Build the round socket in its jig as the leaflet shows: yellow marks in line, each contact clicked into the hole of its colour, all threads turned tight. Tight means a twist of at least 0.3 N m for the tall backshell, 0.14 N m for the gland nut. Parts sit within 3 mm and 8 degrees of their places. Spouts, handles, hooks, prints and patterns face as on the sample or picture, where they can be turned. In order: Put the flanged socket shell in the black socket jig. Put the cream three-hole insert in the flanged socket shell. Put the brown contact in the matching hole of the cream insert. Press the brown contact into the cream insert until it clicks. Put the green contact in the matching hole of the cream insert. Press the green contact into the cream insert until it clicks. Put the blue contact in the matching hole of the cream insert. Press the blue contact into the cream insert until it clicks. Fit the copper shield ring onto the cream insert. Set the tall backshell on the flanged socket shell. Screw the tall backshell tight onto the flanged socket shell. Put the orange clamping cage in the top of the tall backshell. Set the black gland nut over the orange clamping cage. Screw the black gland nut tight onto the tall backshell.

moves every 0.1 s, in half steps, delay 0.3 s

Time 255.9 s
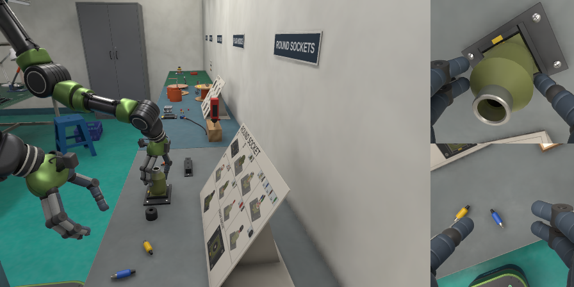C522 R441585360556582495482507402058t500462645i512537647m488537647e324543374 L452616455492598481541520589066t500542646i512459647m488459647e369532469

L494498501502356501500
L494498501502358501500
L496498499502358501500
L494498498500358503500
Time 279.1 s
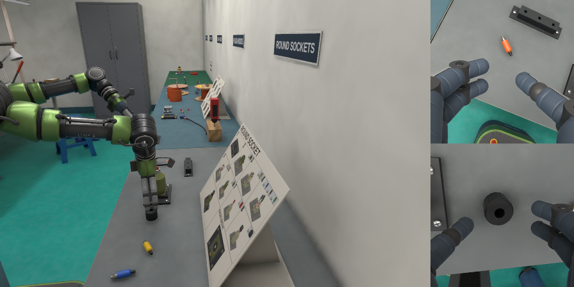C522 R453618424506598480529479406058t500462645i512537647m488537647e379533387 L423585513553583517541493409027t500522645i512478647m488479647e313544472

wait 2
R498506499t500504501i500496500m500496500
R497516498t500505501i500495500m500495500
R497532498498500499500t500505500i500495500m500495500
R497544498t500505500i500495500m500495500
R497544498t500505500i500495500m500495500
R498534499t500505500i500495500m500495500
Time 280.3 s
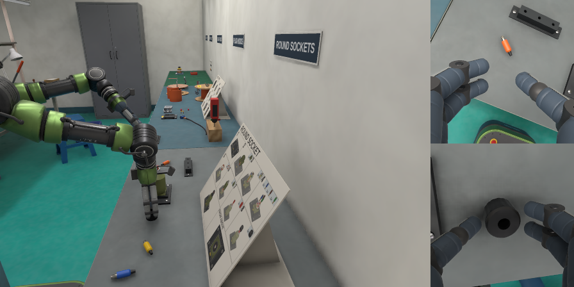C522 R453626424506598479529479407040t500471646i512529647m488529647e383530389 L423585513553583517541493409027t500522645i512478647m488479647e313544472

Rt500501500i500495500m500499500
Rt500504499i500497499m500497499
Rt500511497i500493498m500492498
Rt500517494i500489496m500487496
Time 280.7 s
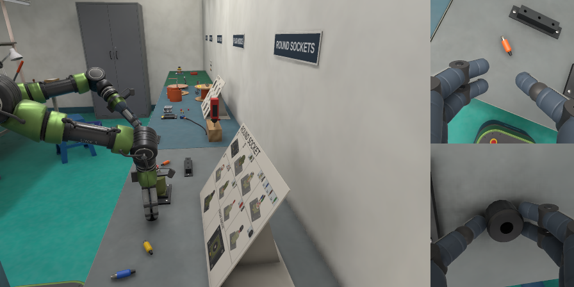C522 R453627424506598480528479407032t500475646i512524647m488525647e383530389 L423585513553583517541493409027t500522645i512478647m488479647e313544472

R498488499t500518493i500487496m500486496
R497474500t500518493i500486495m500485495
R498450503500498500500
R496426509500496500500
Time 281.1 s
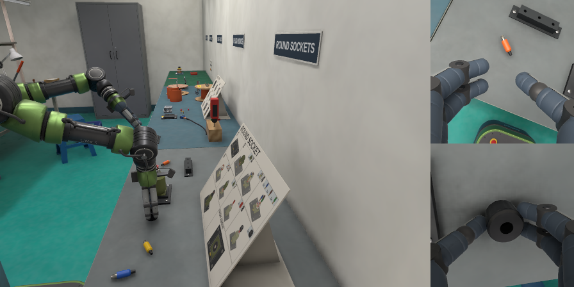C522 R453627424506598480528479407029t500477646i512523647m488524647e383530389 L423585513553583517541493409027t500522645i512478647m488479647e313544472

R496402524500492500500i500486496
R496386541500488500500
R495382563500480500500
R496388580500474500500
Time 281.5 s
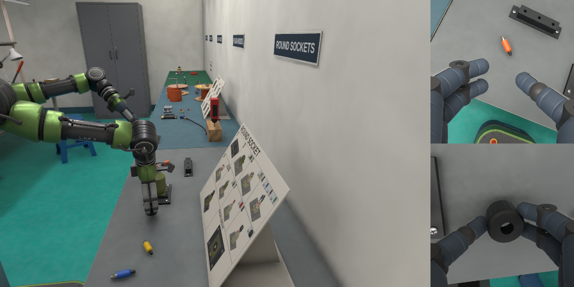C522 R453621424506598480529479407028t500478645i512523646m488523646e380532388 L423585513553583517541493409027t500522645i512478647m488479647e313544472

R495402599500468500500
R493418607500466500500
R493440607500466500500
R494462596500470500500
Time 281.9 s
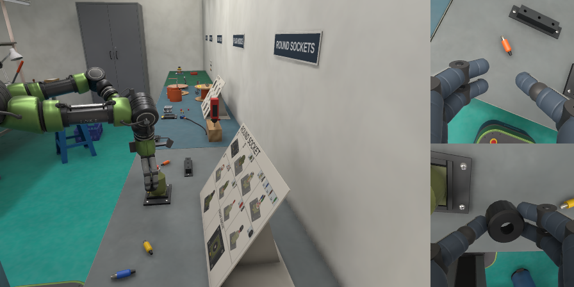C522 R453601435509598481540479411028t500478645i512523646m488523646e378532391 L423585513553583517541493409027t500522645i512478647m488479647e313544472

R495484570500478503500
R496500544502486501500
R495506521
hold
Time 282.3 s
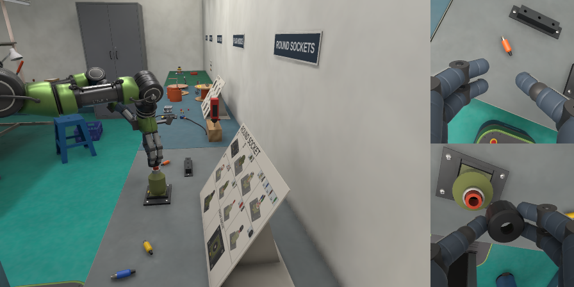C522 R452593450512598482553478418028t500478645i512523646m488523646e382528398 L423585513553583517541493409027t500522645i512478647m488479647e313544472

hold
hold
R498510499502500501500 L498498499
R498520499
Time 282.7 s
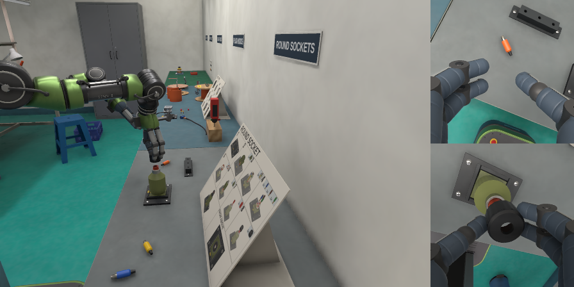C522 R452593455513598483558479422028t500478645i512523646m488523646e384525402 L423585513553583517541493409027t500522645i512478647m488479647e313544472

R500532497500500503500
R500536497
R498534496
R497530498
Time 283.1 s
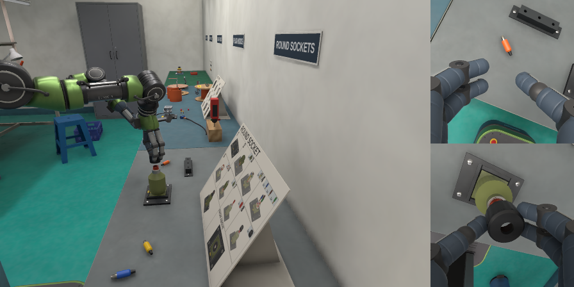C522 R452595456512598484559480422028t500478645i512523646m488523646e385525402 L423585513553583517541493409027t500522645i512478647m488479647e313544472

R497524498
R498520499
R498512499
hold
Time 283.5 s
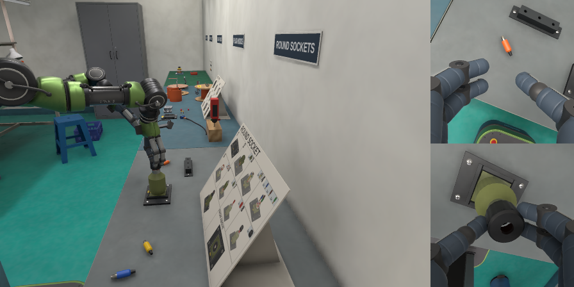C522 R452601455511598484559480422028t500478645i512523646m488523646e386523403 L423585513553583517541493409027t500522645i512478647m488479647e313544472

hold
hold
R498500499503520500500
R500500500500546500500
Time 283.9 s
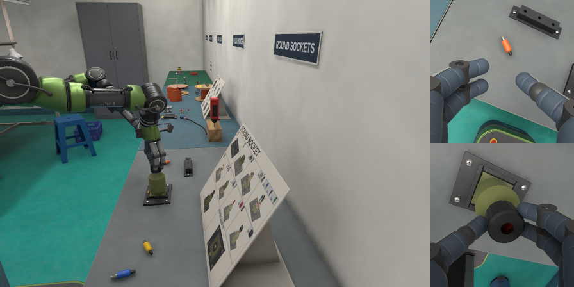C522 R452603455511598484559480422028t500478645i512523646m488523646e386523403 L423585513553583517541493409027t500522645i512478647m488479647e313544472

R503500500500578500500
R503500500500602500500
R504500498501616498500
R504500498501624498500
R504500498501626498500
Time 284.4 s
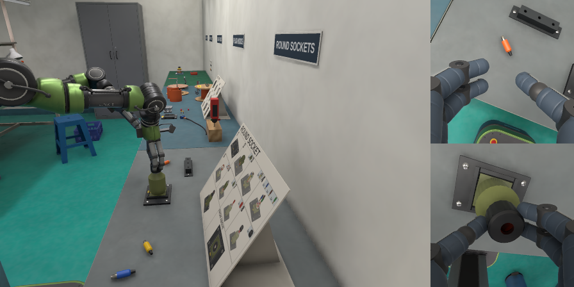C522 R452603456507598481536480409028t500478645i512523646m488523646e385525402 L423585513553583517541493409027t500522645i512478647m488479647e313544472

R504500498501624498500
R502500497503610500500
R502500497503588500500
R501500498501558498500
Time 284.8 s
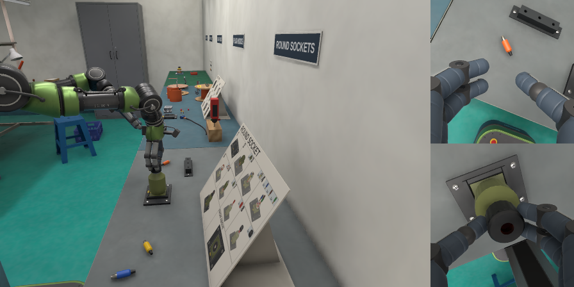C522 R452603455495598480480480404028t500478645i512523646m488523646e382527401 L423585513553583517541493409027t500522645i512478647m488479647e313544472

hold
hold
R498500499
hold
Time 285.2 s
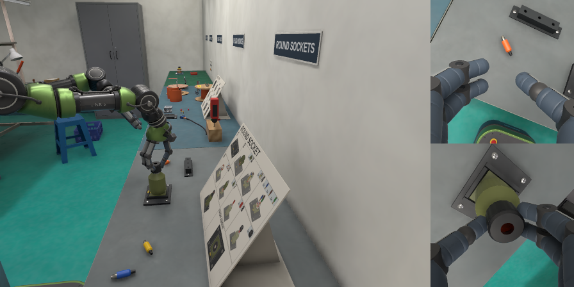C522 R453603455486598486433481429028t500478645i512523646m488524646e380528401 L423585513553583517541493409027t500522645i512478647m488479647e313544472

Rt500516495
Rt500508498i500492498m500492498
R498500499500496500500t500500499i500499500m500499500
Rt500499500i500501500m500501500
Rt500498500i500503500m500502500
R498500499502486501500t500497500i500503500m500503500
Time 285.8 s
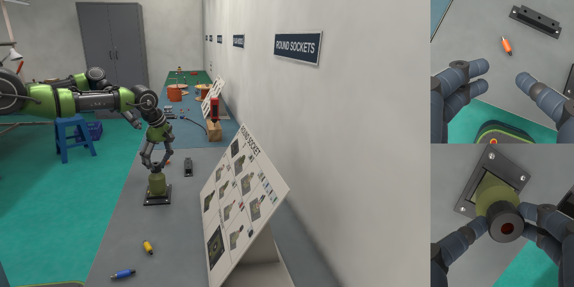C522 R453603455486598486430481431029t500478645i512523646m488524646e380528401 L423585513553583517541493409027t500522645i512478647m488479647e313544472

R496500499502464501500t500493500i500505500m500505500
R494500498500434500500i500505500m500505500
R493498500500402500500i500503500m500503500
R493498500500380500500i500501500m500501500
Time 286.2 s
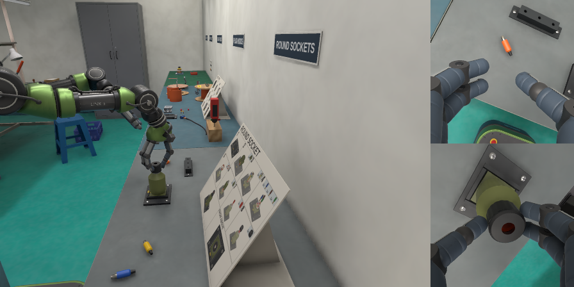C522 R453603455486598486432481429034t500476645i512526647m488527647e380528401 L423585513553583517541493409027t500522645i512478647m488479647e313544472

R494498501500370500500m500499500
R494498501502364501500
R494496501503364500500
R494496498503362500500
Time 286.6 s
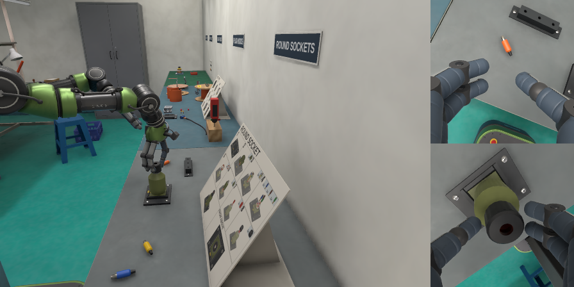C522 R452603455495598480478479405044t500470645i512530647m488531647e382527401 L423585513553583517541493409027t500522645i512478647m488479647e313544472

R494496498503362500500
R493498495502362501500
R493498495500364500500
R495498494500364500500
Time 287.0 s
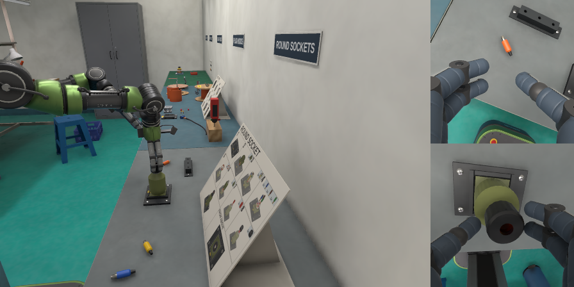C522 R452603455510598482549480415043t500469645i512530647m488530647e386524403 L423585513553583517541493409027t500522645i512478647m488479647e313544472

R495498494500364500500
R497496493499362502500
R497498493499362502500
R499496494499362502500
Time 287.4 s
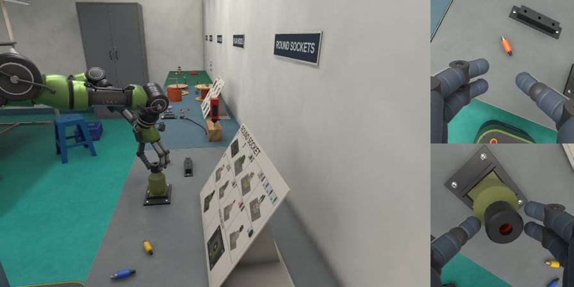C522 R452603455520598494593479471043t500469645i512530647m488530647e389520406 L423585513553583517541493409027t500522645i512478647m488479647e313544472

R497498493499364502500
R499496494499364502500
R499498494499364502500
R501498496500362500500
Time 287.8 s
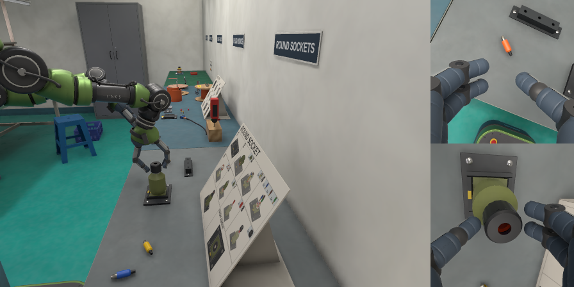C522 R452603454519598507591479535043t500469645i512530647m488530647e390517408 L423585513553583517541493409027t500522645i512478647m488479647e313544472

R501498496500362500500
R502498497500362500500
R501498498498362499500
R501498498498374499500
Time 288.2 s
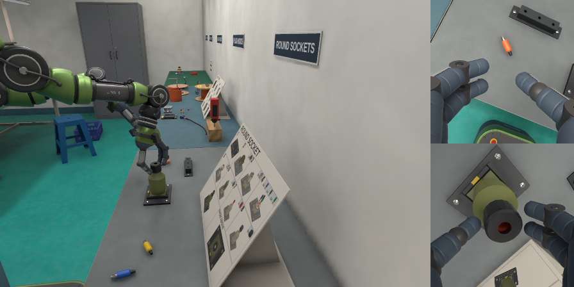C522 R452603454509598519543479588043t500469645i512530647m488530647e389518410 L423585513553583517541493409027t500522645i512478647m488479647e313544472

R501498498498392499500
R500498497498420499500
hold
R498498496500478500500
